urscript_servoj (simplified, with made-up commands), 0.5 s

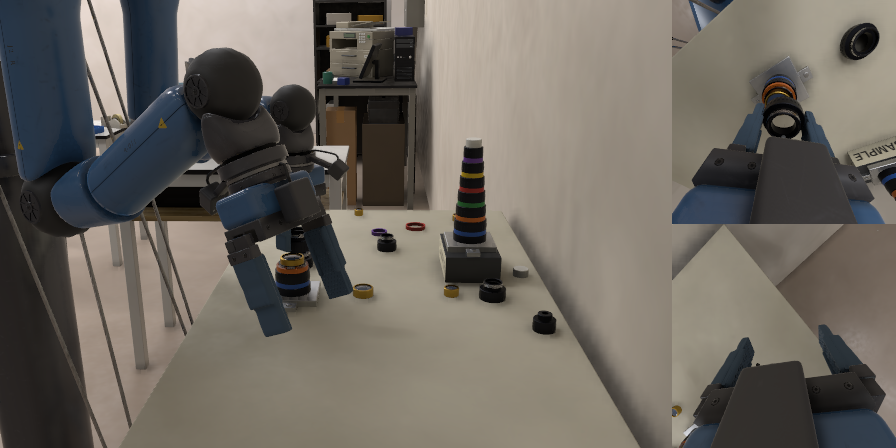R joints 30 -8 132 0 -100 0, 395 -399 207, 37 -21 -91, -50 -87 0, 94. L joints -26 -13 121 0 -109 166, 321 96 106, 0 0 -100, 65 76 0, 54. Torso joints 760. Base. Camera 468 -1015 480, -7 95 -30, 100 7 -1
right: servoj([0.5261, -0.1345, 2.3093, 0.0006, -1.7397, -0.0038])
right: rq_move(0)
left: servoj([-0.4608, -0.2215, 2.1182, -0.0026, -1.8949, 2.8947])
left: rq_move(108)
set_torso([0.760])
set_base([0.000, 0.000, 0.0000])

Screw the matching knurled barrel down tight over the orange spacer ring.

right: servoj([0.5271, -0.1352, 2.3100, 0.0015, -1.7394, -0.0043])
left: servoj([-0.4850, -0.2485, 2.1143, 0.0011, -1.8660, 2.9296])
left: rq_move(131)
set_base([0.000, 0.000, -0.0001])
